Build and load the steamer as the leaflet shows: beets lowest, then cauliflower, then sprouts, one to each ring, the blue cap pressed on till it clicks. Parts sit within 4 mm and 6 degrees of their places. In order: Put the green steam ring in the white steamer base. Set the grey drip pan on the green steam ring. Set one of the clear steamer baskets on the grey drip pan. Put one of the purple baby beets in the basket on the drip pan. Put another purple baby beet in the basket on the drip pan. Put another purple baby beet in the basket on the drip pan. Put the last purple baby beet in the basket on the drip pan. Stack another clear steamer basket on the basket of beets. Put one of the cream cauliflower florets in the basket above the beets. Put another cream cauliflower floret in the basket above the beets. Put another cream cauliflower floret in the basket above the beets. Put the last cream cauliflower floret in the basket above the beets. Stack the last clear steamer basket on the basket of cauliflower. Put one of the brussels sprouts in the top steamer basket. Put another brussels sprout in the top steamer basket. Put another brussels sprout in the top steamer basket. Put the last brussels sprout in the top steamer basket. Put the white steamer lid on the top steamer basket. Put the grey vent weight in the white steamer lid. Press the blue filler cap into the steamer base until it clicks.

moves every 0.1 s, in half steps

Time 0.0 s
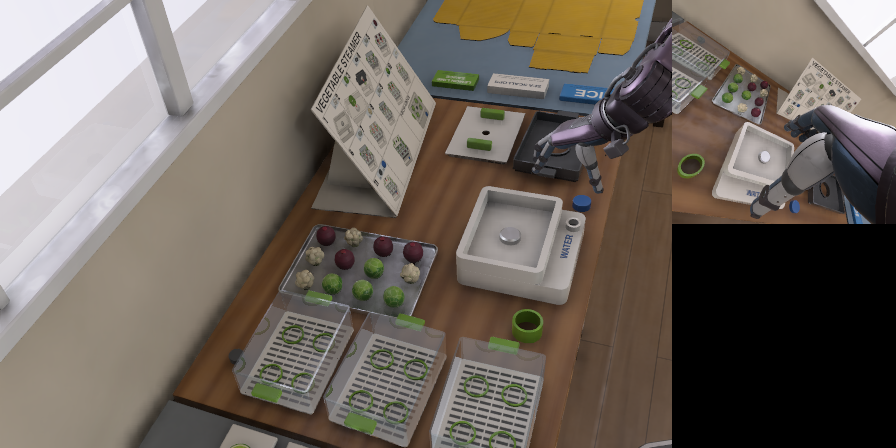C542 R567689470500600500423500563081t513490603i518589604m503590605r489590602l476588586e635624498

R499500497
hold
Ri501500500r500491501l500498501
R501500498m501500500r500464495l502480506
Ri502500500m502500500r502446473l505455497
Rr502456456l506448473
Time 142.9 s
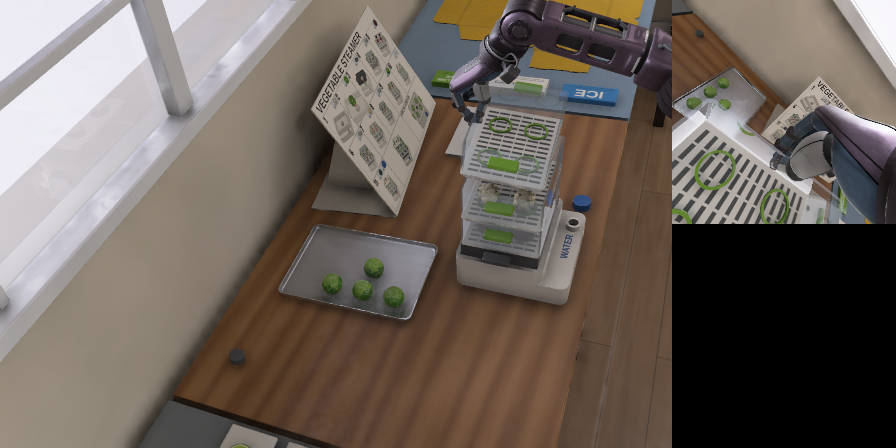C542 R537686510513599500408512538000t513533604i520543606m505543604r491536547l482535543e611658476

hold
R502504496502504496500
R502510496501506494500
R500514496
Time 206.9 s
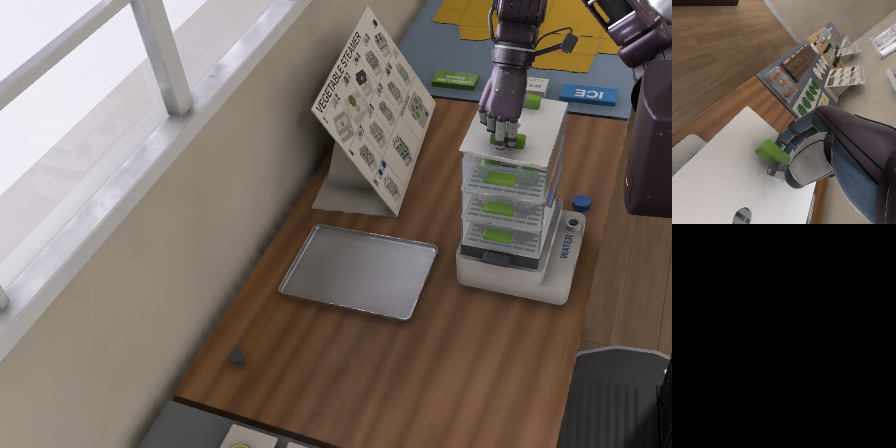C542 R548683489498599510464509407011t513526604i520550605m505550605r492535547l482535543e582635568

R501512498501500492500
R495516496502500490500
R493514497504500491500
R495510496503500493500
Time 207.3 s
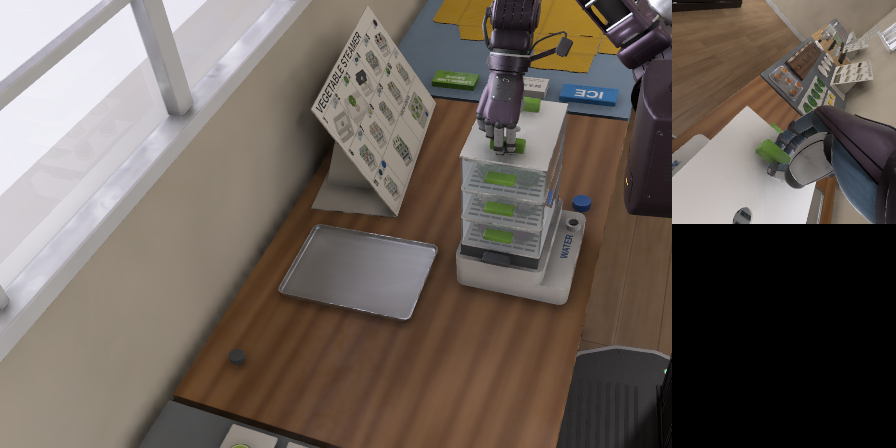C542 R548686489504599512464512407011t513526604i520550605m505550605r492535547l482535543e579637567

R499504497
R501502498
hold
hold
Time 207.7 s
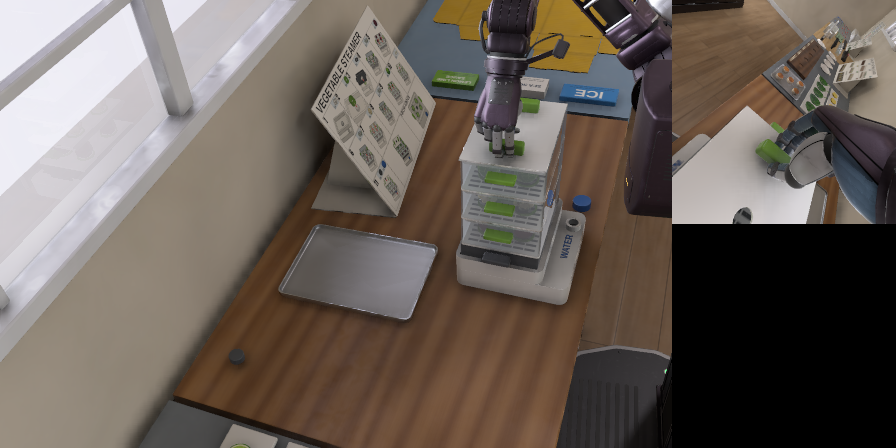C542 R548687489505599512464513407011t513526604i520550605m505550605r491536547l482535543e579637567

hold
Rt501520492i498490496m500493497r499501500
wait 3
Rt500511497i499495499m500496499
Rt500500501i501500500m500499500
R499498497t500498500i500502500m500502500
R501494498500500500500t500496500i500504500m500504500
R501476498t500491499i500511500m500512500r500500501l500500501
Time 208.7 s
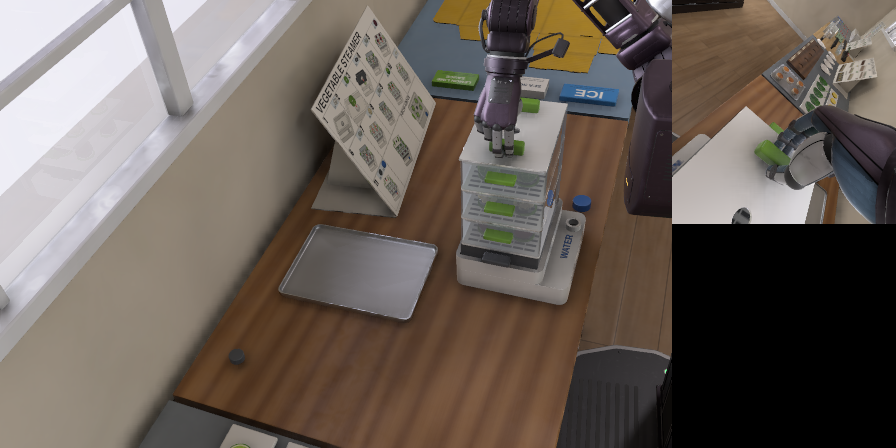C542 R548686489505599512464513407018t513522605i520553605m505553605r491536547l482535543e579637567

R500456500t500486499i500515500m500515500r500500503l501497503e514486497
R497438512499506502500t500490500r500499503l500499503
R493434530501512503500t500495500r500498506l501498505
R487456560501520503500r500499503
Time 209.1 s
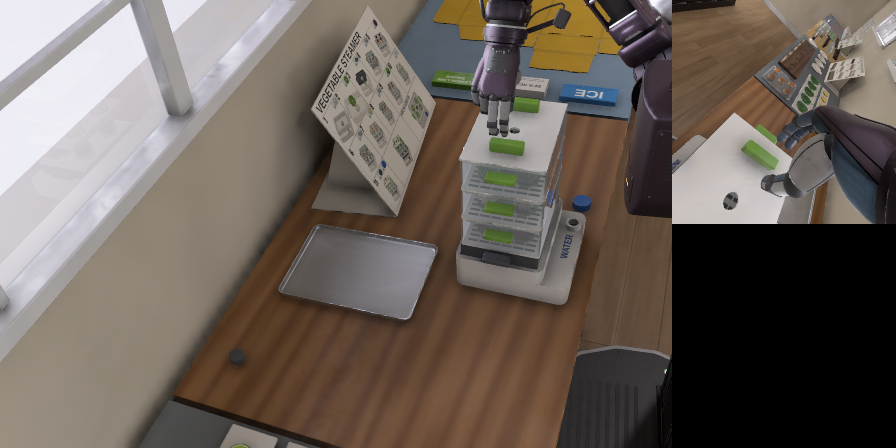C542 R547675492505599511461512409042t513511604i520566605m505566605r491535551l482534546e583634568

R481488583500528504500t500501500r500500503l500500503e541502551
R479506593500532504500r500500502l500500501e547506558
R479510593502532505500l500500502e544510554
R479510589502530505500e540514548
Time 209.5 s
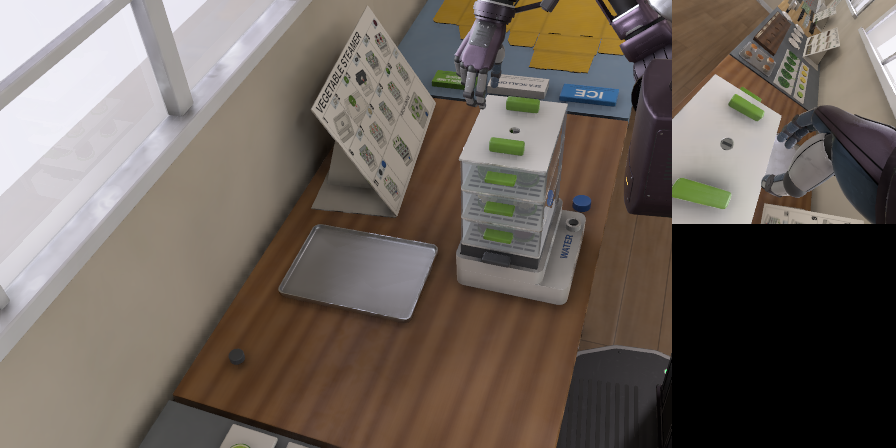C542 R542675513504599510440511421042t513512604i520567605m505566605r491534554l482533550e591636579

R478510586502530505500r500500501e538514543
R480508574503526503500e533512534
R485506559503522503500r500499501
R493504532
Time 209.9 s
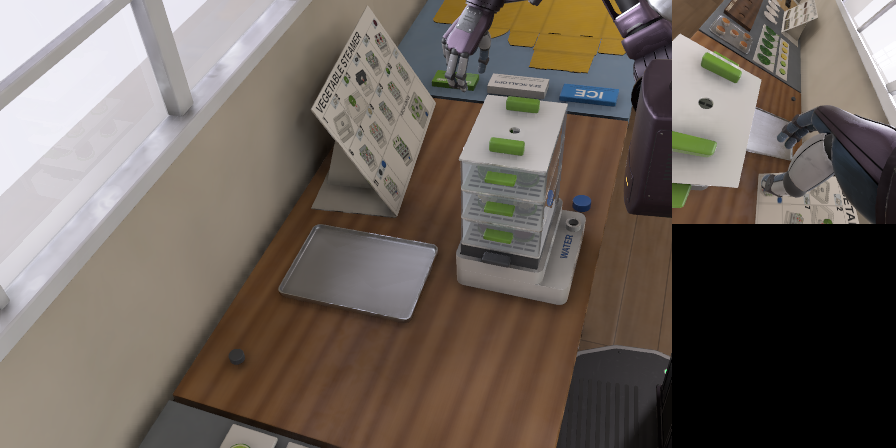C542 R538676528503599510427509433042t513512604i520567605m505566605r491534555l482533550e598639587

R498500510502504501500
hold
hold
hold
R501500498
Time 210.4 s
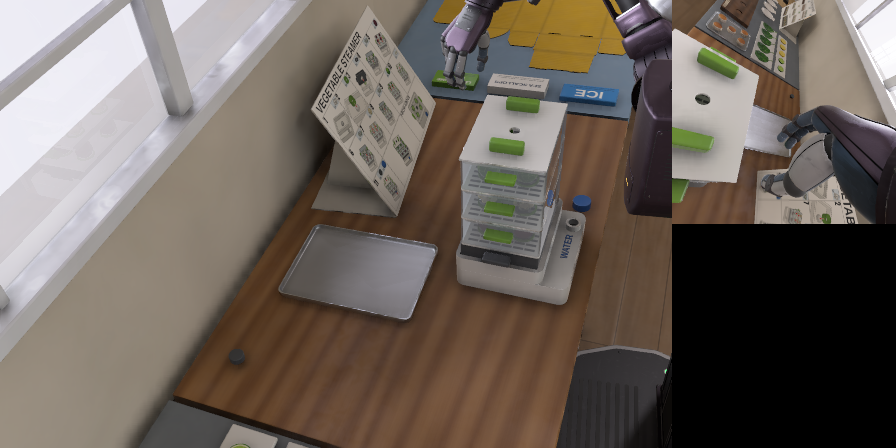C542 R538676529503599511426510433042t513512604i520567605m505566605r491533556l482533550e599639588

B499503503
B498514514
B495528528
B492542542
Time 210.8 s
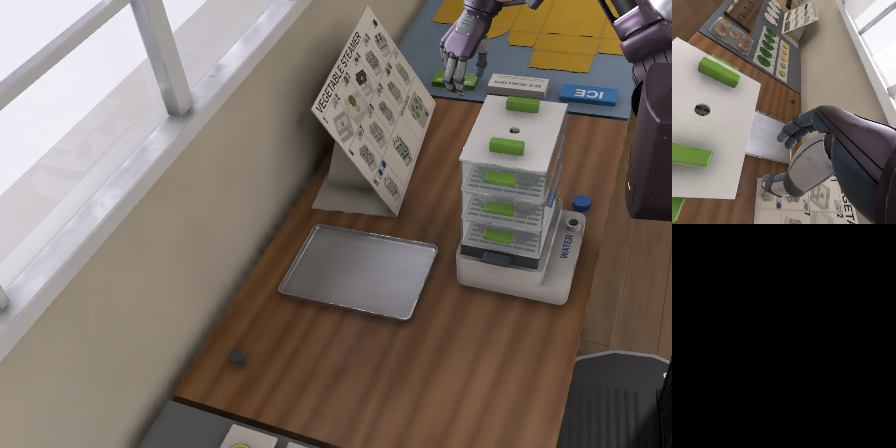C542 R536676521502599510429509430042t513512604i520567605m505566605r491533556l482533550e594639580

B489551551
B488558557
B487560560
B488557557
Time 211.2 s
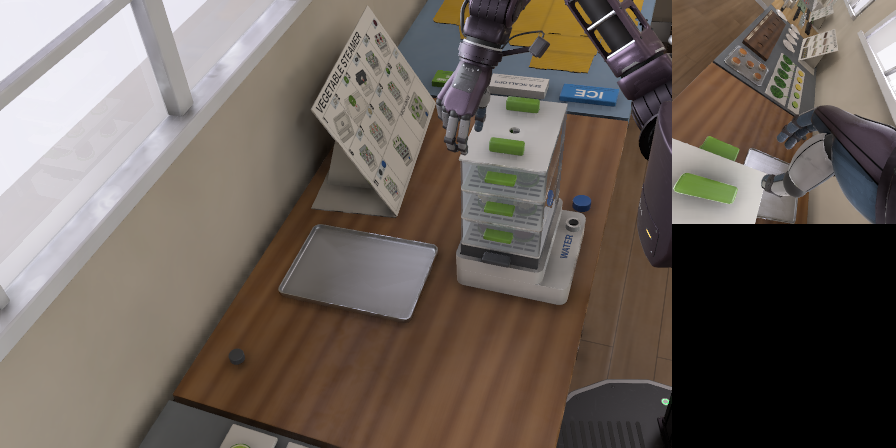C542 R532676479501599511441510420042t513512604i520567605m505566605r491533556l482533550e580639549

B489550550
B492540540
B495527528
B498512513
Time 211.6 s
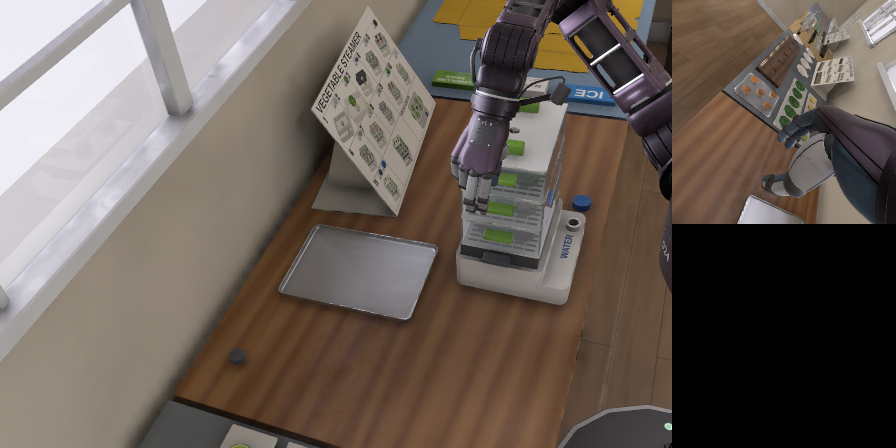C542 R534676448499599512452510413042t513512604i520567605m505566605r491533556l482533550e573639525

B503508510
B512515521
B521528538
B528539553
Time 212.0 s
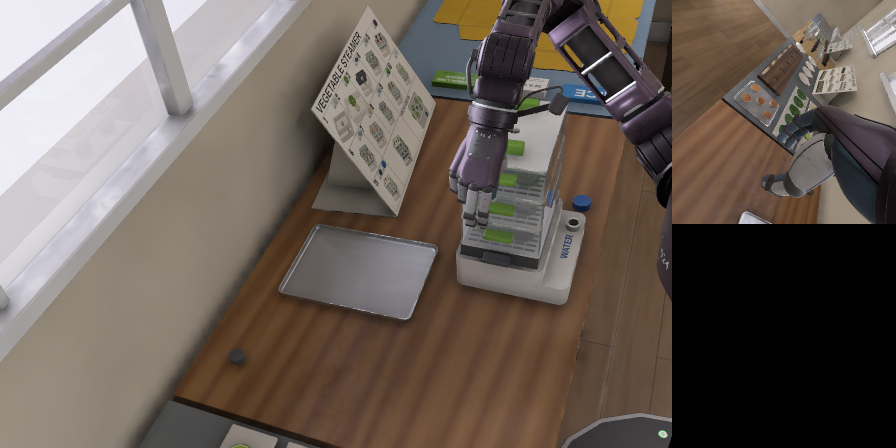C542 R531676439498599510457509410042t513512604i520567605m505566605r491533556l482533550e564639514

B532547562
B534550566
B533547563
B529542557
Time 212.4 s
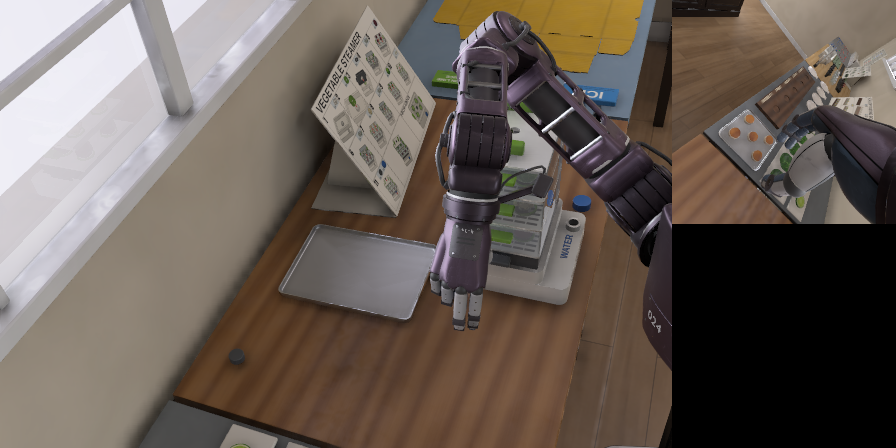C542 R521677395497599511475510404042t513512604i520567605m505566605r491533556l482533550e541639478

B523533545
B515522530
B507510514
hold
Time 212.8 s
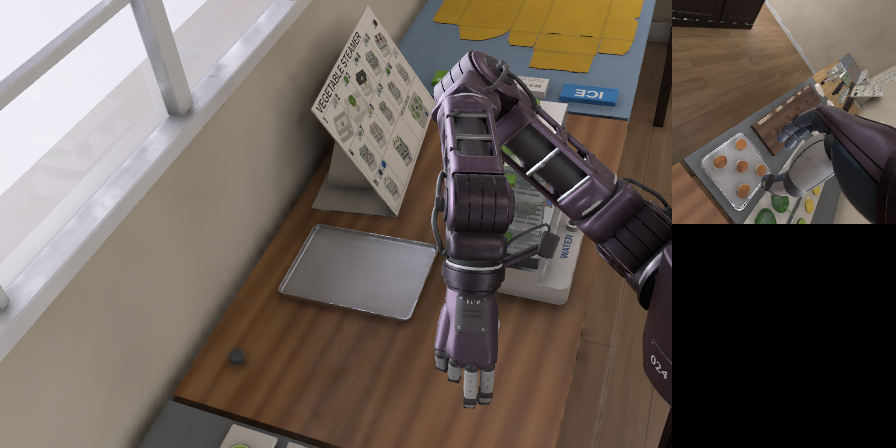C542 R521677373496599511484510402042t513512604i520567605m505566605r491533556l482533550e532639459

hold
hold
hold
hold
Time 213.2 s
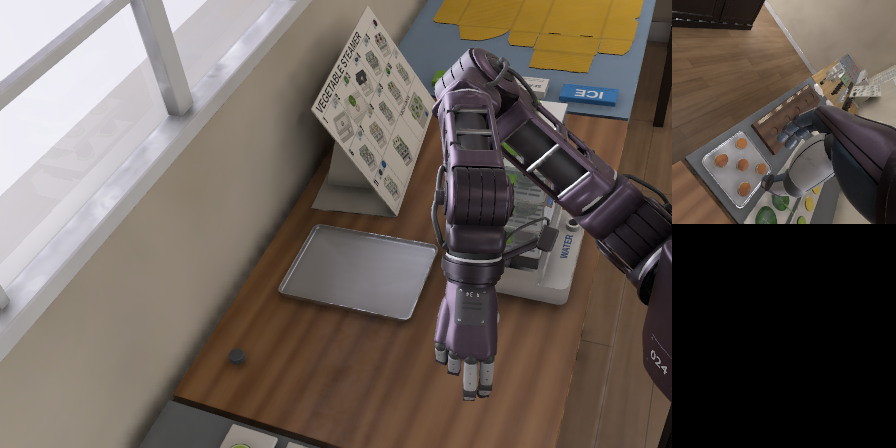C542 R521676375496599510484510402042t513512604i520567605m505566605r491533556l482533550e532639459

hold
hold
R479508513499508502500
R453518523499518502500
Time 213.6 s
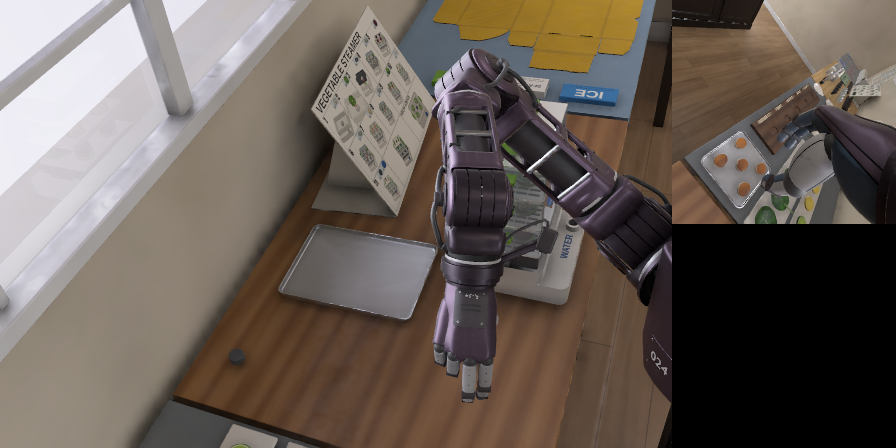C542 R519677376495599510482509402042t513512604i520567605m505566605r491533556l482533550e532639460

R428526534500526504500
R417528540500530504500
R411532544499532506500e496518524
R410534546499534506500e497518523
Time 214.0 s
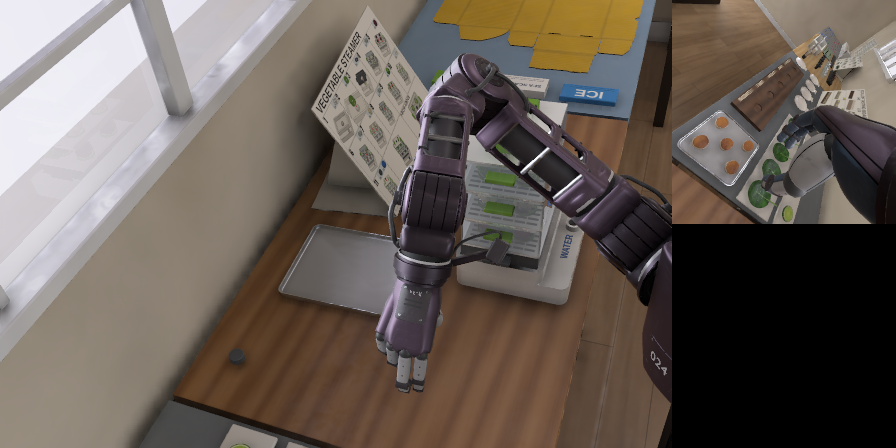C542 R502683384495599511462508408042t513512604i520567605m505566605r491533556l482533550e530644465

R413536549501534507500e496518520
R415538550501532507500e493520516
R417540551501532507500e486530516
R418542552501532507500e482538516
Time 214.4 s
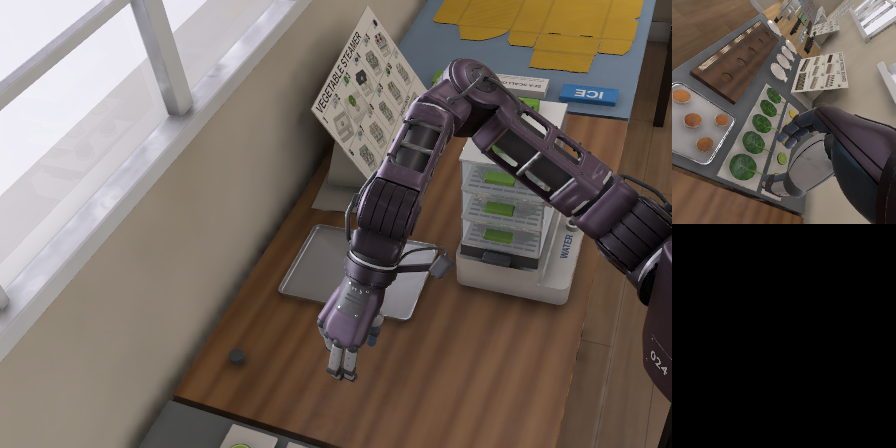C542 R484691394494599513442507419042t513512604i520567605m505566605r491533556l482533550e528649468

R420546552502532505500e480544515
R421548555502532505500e481544514
R425548557502532505500e484540512
R429548558502532505500e484542512
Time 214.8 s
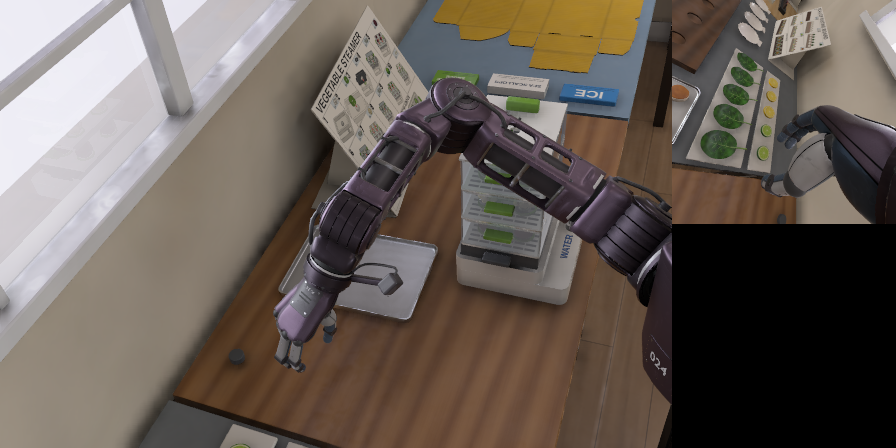C542 R467701406495599515424506435042t513512604i520567605m505566605r491533556l482533550e524657471

R433552558504532506500e485540509
R434556561504532506500e487534505
R436558561504530506500e487538505
R437558564504528506500e485544504
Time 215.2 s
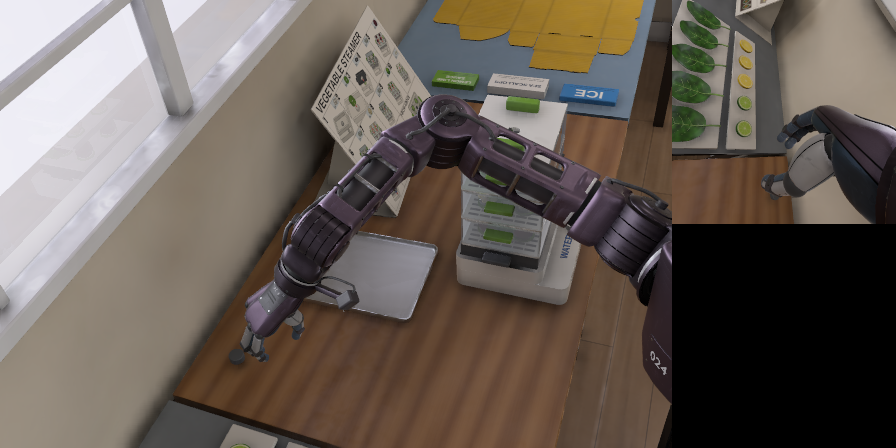C542 R453713419495598518412504453042t513512604i520567605m505566605r491533556l482533550e521665472

R441560564504528506500e487540501
R443562565502530505500e487532494
R448562564502528505500e484532491
R450562565505528504500e484544491
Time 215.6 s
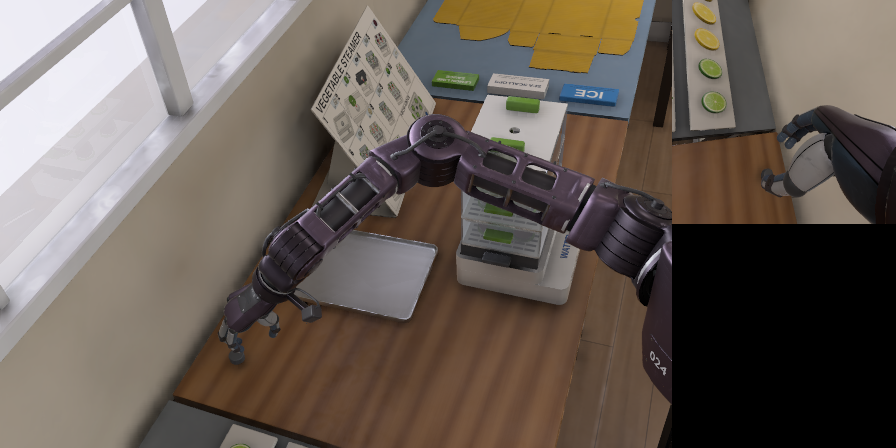C542 R441726433497598521404503472042t513512604i520567605m505566605r491533556l482533550e518673471

R451564568505528504500
R451566566505526504500
R450568563505526504500
R455570559503524503500
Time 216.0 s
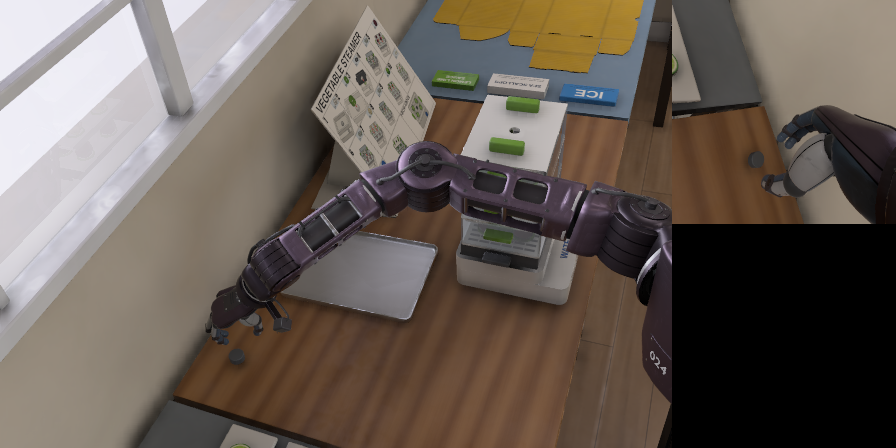C542 R430740447500597524400502491042t513512604i520567605m505566605r491533556l482533550e514682466

R466566544503518503500
R478556530503512503500
R490534513
R498512504501502503500
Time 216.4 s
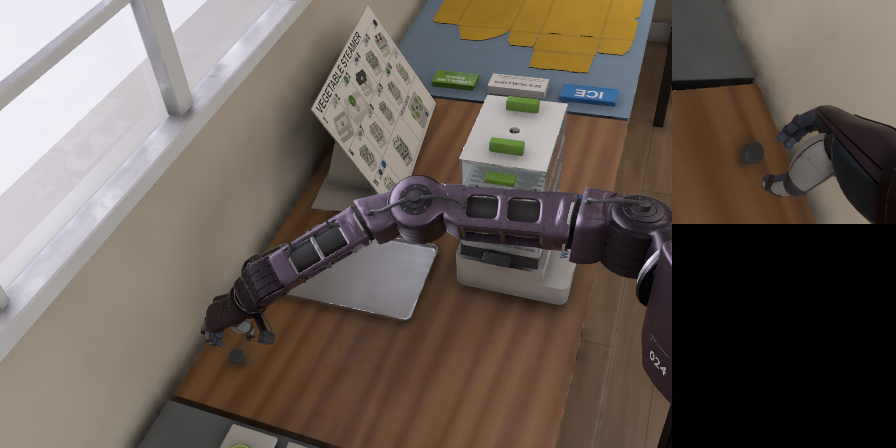C542 R425752454501597526400501501042t513512604i520567605m505566605r491533556l482533550e511691460

hold
hold
hold
hold
R502496496
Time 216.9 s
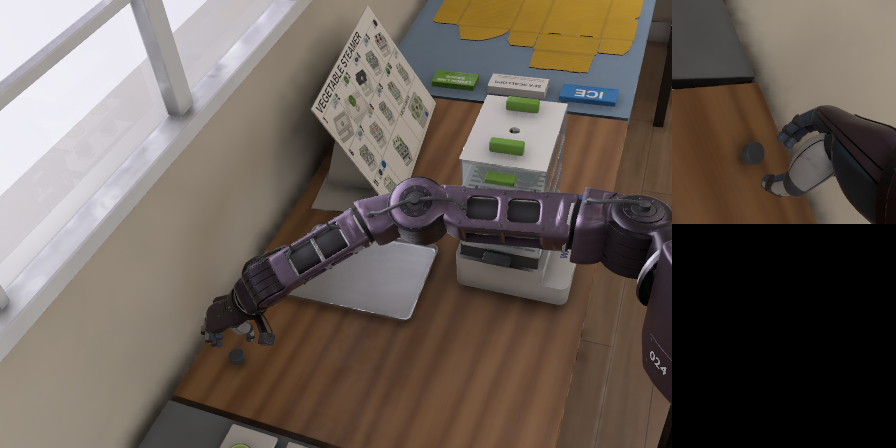C542 R424752454501597526400500501042t513512604i520567605m505566605r491533556l482533550e511691460

hold
hold
hold
R503512488
R501526477
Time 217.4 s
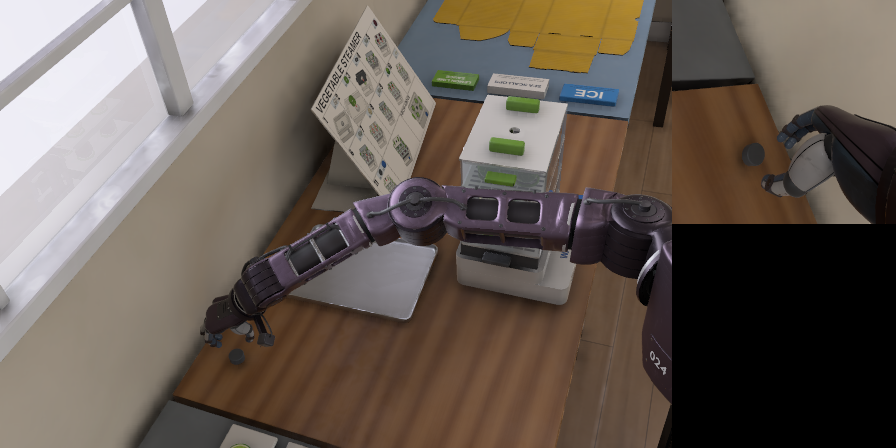C542 R424752453500597526400500501042t513512604i520567605m505566605r491533556l482533550e511692459

R501534478
R502532490
R503520497500498500500
R503506499
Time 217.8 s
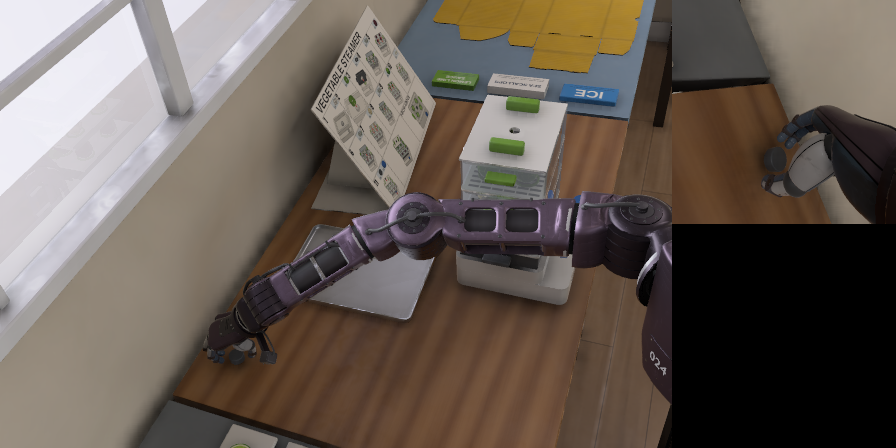C542 R424759451501597526400500501042t513512604i520567605m505566605r491533556l482533550e510696456

hold
hold
Rt500512500i500488500m500488500
hold
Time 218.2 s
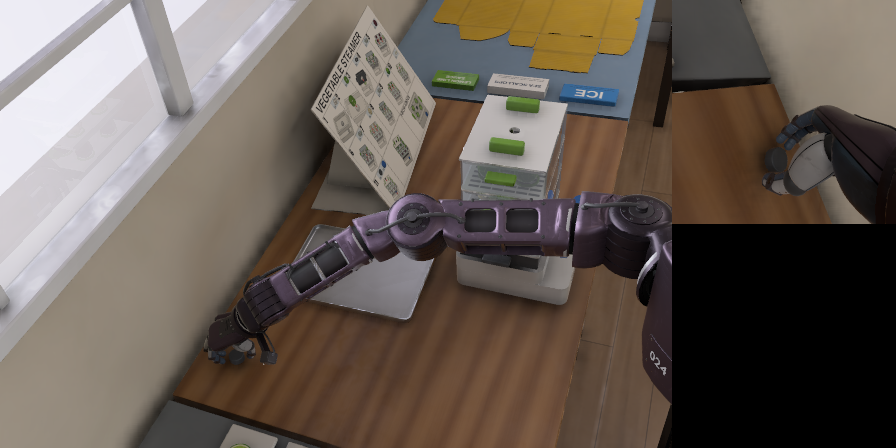C542 R424759451500597526400500500032t513517605i520561606m505561605r491533556l482533550e510696456

Rt500512500i500488500m500488500
Rt500503499i500499499m500499499
Rt500507498i500499499m500498498r500501498l501500498
Rt501512497i499497499m500496498r500500497
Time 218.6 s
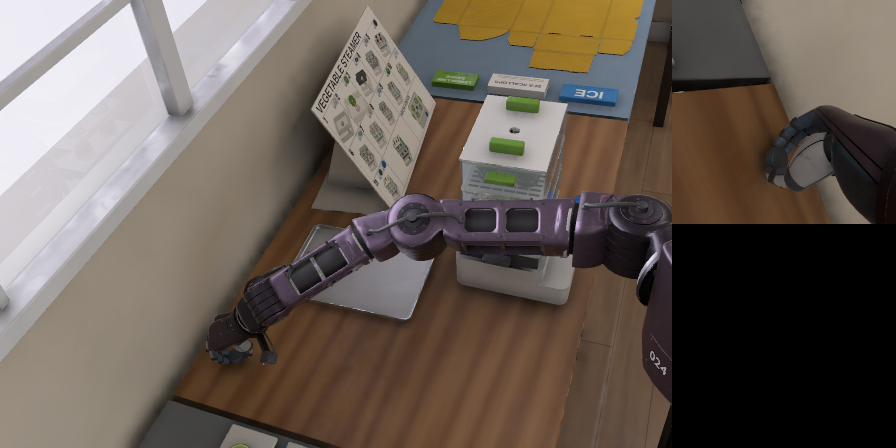C542 R424759451500597526400500500023t513522604i520557605m505558605r491534555l482533549e510696456

Rt501511497i499496499
Ri499494499m500493498r500500498l501500498
Rt501510498r500500498
Rr500500498l500500498
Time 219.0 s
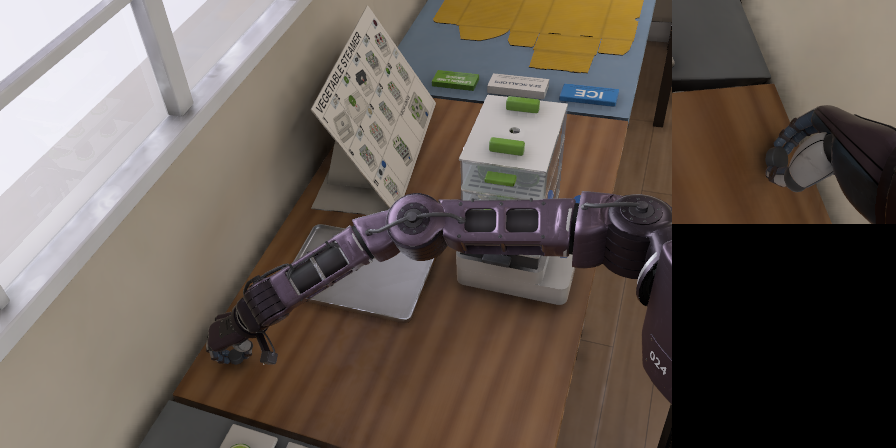C542 R424759451500597526400500500022t513522604i520556605m506557605r492534552l483533547e510696456

Rr500500498l500500498
R508486491499498502500
R517464472499492502500t500511497r500500498l500500498
R525438454500488500500
